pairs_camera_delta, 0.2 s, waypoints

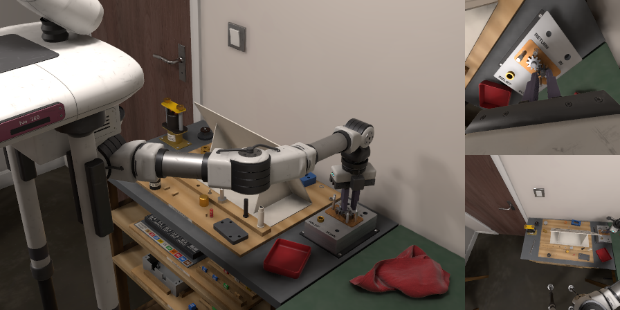R 320 138 1616, 0 87 50, 98 -9 16, 16. Base. Camera 1018, 0 -87 -50

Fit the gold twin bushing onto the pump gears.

position x=-14 y=-36 z=-11 rotation rx=+0.0 ry=+0.0 rz=+0.1 grip=+28 | base forward=+0 left=+0 turn_left=+0.0
